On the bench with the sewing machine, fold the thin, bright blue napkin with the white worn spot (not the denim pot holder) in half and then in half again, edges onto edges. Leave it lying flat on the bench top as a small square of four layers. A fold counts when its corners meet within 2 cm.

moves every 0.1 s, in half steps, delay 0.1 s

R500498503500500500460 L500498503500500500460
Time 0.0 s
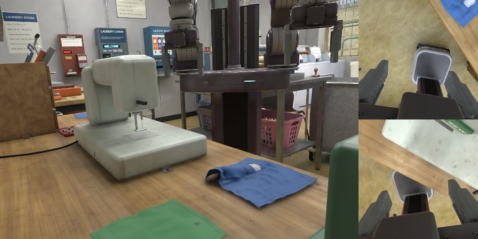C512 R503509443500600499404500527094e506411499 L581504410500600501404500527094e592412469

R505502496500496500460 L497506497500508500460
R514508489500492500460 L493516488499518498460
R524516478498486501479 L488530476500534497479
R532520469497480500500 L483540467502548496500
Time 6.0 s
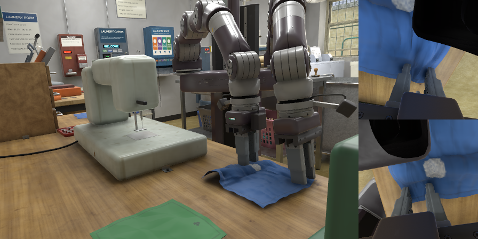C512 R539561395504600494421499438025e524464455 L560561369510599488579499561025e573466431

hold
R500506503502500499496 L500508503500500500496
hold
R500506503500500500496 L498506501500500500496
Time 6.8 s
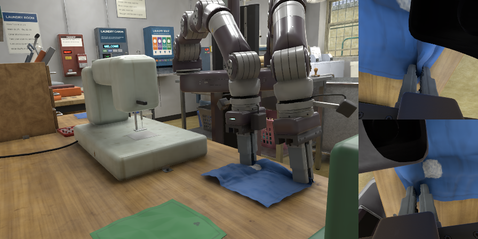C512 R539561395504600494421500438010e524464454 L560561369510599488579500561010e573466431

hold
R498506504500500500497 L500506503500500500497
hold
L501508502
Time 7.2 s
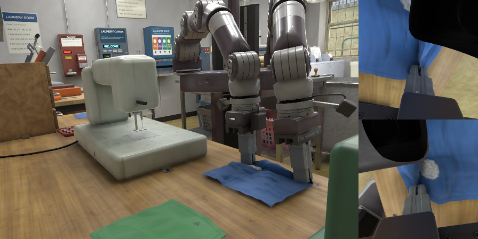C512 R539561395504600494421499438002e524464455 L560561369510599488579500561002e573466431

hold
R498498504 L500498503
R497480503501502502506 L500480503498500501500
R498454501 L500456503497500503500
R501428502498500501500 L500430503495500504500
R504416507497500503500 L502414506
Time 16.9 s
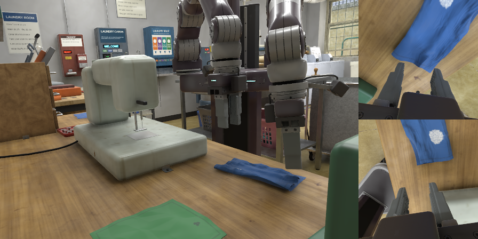C512 R530538408503600497420500440036e519441464 L555552369507599493536504593045e572462432

R485448564500514500500 L497496503500442513500
R478454567502516499500 L497494503499442511500
R469464569502516499500 L496494501500442510500
R464468570503516500500 L496494501502440512500
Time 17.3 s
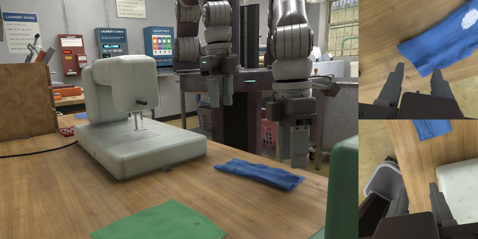C512 R526528421503600495414500449036e517427476 L554551369502600494493506600045e573462431

R463470569501516502500 L496496501500442513500
R465472568501516502500 L498496501499444511500
R467476561500514500500 L498494501500446510500
R471480552502512499500 L498494501500452510500
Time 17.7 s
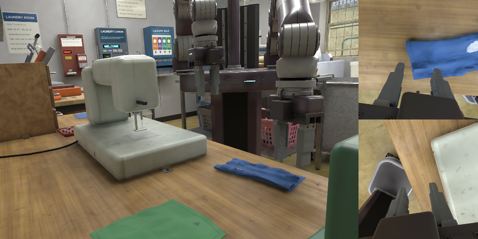C512 R519522433502600495410500457036e513418488 L553551369496600494457504590045e575461431

R479484541503508500500 L497496500501464507500
R486488527501506502500 L500496500501474504500
R494494515 L500498500500486503500
hold
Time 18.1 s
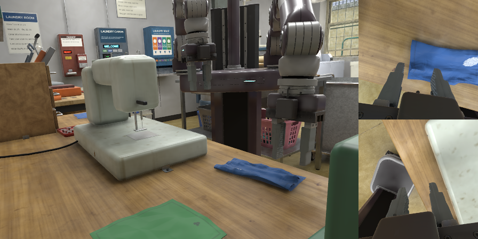C512 R514519442502600495407500464036e510414495 L553550369493600493432500573045e576460431

R500498503 L500498503
hold
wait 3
R500498500
hold
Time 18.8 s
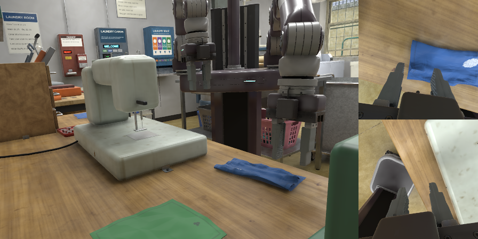C512 R514519442502600495407500464036e510414496 L553550369493599493431500573045e576460431

hold
hold
L493508511
L485520517502500499500
L482532520
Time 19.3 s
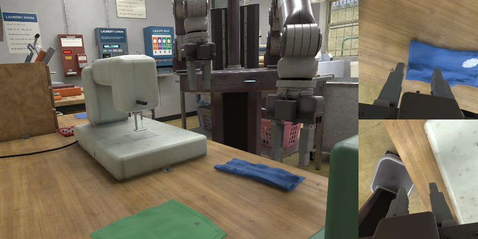C512 R514519442502600495407500464036e510414496 L552552370493599493431500573045e575460432

L482536520502500499500
L489536514
L497530505
L500516503
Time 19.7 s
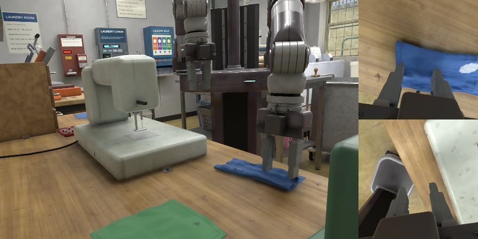C512 R514519442502600495407500464036e510414496 L549559373494600494431500573045e573464432

hold
hold
hold
hold
R501500502 L501502502
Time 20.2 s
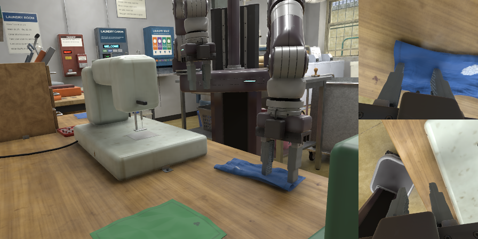C512 R514519442502600495407500464036e510414496 L549561373493600494431500573045e573465431

L500504500
L500506500
L500506503
L500506503
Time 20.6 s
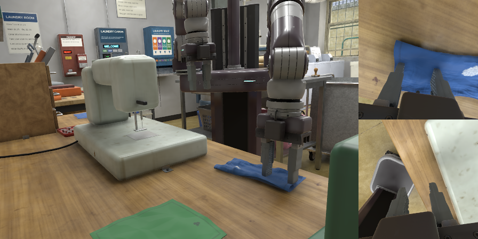C512 R515519442502600495407500464036e510414495 L549561373494600494431500573045e572466431

hold
hold
L500506503500500500493
hold
hold
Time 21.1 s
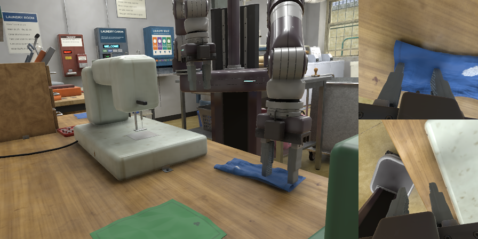C512 R514519442502600495407500464036e510414495 L549561373494600494431501573038e572466431

L501506502500500500493
hold
L500506503501500502493
hold
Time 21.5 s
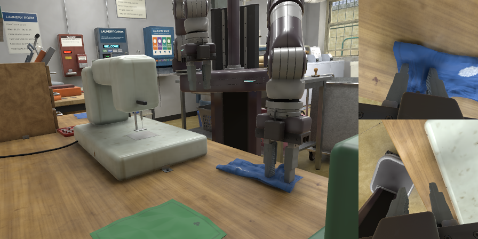C512 R514519442502600495407500464036e510414495 L549561373494600494431501573024e572466431

L501506504500502500493
hold
L501506504500500500493
hold
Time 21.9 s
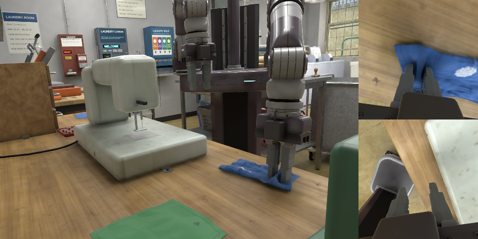C512 R514519442502600495407500464036e510414495 L549561373494600494432501573011e572466431

L501506504501500502496
hold
L501506504502500499497
hold
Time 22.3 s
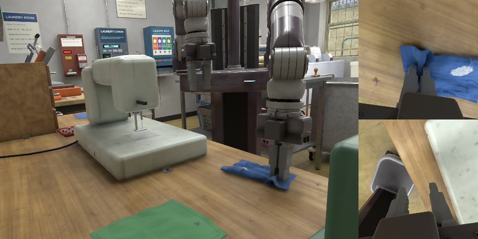C512 R514519442502600495407500464036e510414495 L549561373494600494431500573007e572466431

hold
L501496504
L501480504
L498458504
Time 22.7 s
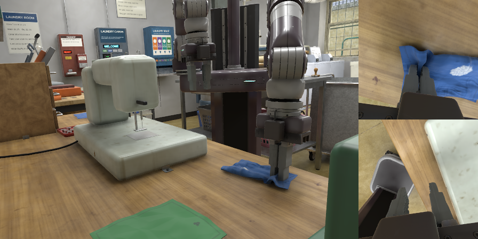C512 R514519442502600495407500464036e510414495 L549561373494600494431500573006e572466431

L497440505
L496440508
L495450507
L497468505
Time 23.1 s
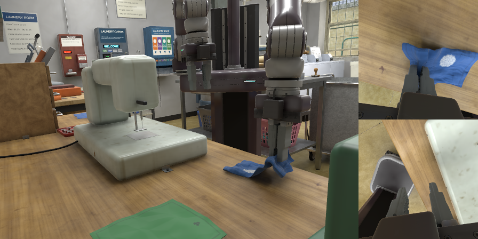C512 R514519442502600495407500464036e510414496 L548551373494600494431500573006e573458433

hold
hold
hold
hold
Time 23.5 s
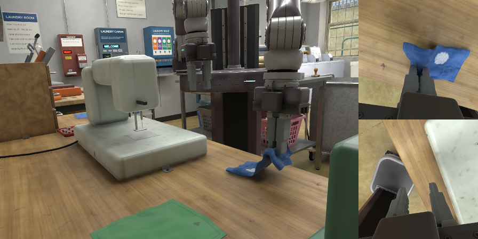C512 R514519442502600495407500464036e510414495 L548547374494600494431500573006e573456434

hold
L501498502
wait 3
L501478504498500504500
L499456506497502505500
L499438506495502507500
L497428505494500508500
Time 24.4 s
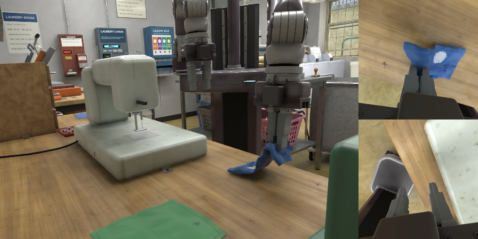C512 R514519442502600495407500464036e510414495 L548545374493600494431500573006e574452435

L497424505494500508500
L498430507494500505500
L496454508497500503500
L493484511
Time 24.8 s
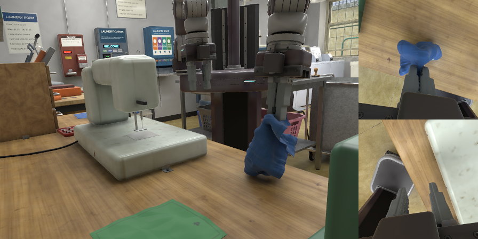C512 R514519442502600495407500464036e510414495 L547528375487598488432500573006e576441441

L484516518505500496500
L476538527509500492500
L466546538509500492500
L460546543505500493500
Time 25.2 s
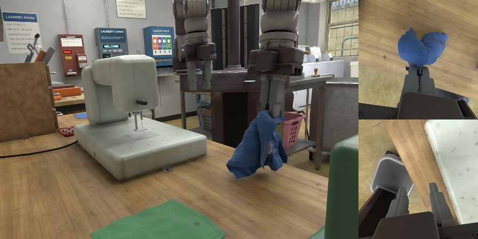C512 R515519442502600495407500464036e510414495 L544530378489599491432499573006e573441441

L457544548
L458542550
L458542550
L458540547502500499500
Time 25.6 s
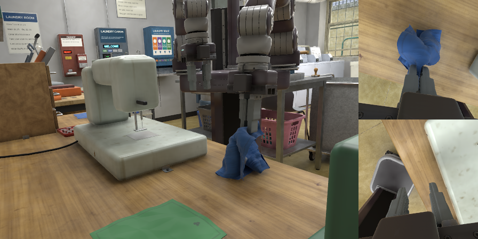C512 R514519442502600495407500464036e510414495 L535540388493599493432500573006e567444443

L466534538
L479528525
L501522502
L520518481
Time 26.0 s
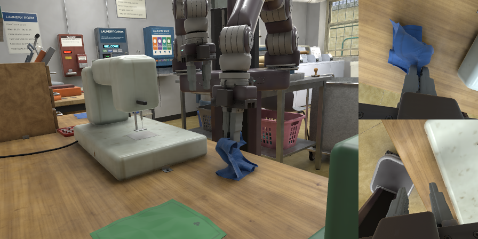C512 R514519442502600495407500464036e510414495 L528548395494600494432500573006e561447445

L527516473
R501498502 L522518477
L515510487
hold
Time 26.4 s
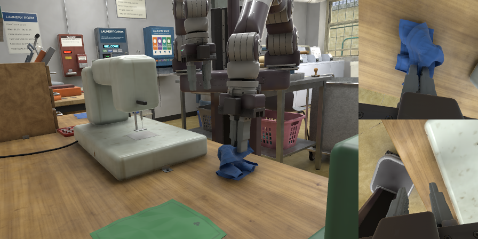C512 R514519442502600495407500464036e510414495 L532552391493600494432500573006e563451442

L501498502
hold
L498494501
L500476500
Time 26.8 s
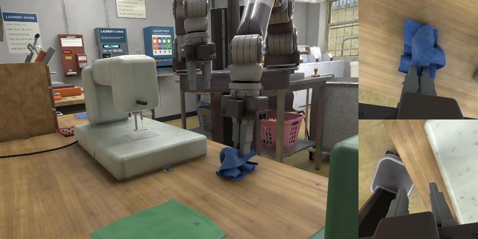C512 R514519442502600495407500464036e510414496 L533553390493600494432500573006e564452441

L503454500
L504432499
L506416498
L515412493498500501500
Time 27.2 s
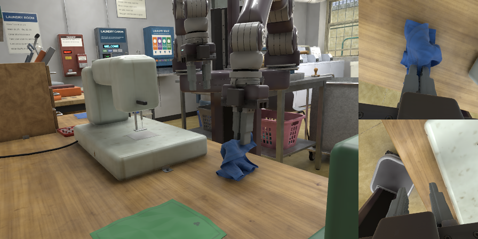C512 R514519442502600495407500464036e510414496 L533544390493600493432500573006e565446443

L527416488
L542426481498500504500
L549440478497500505500
L548464479
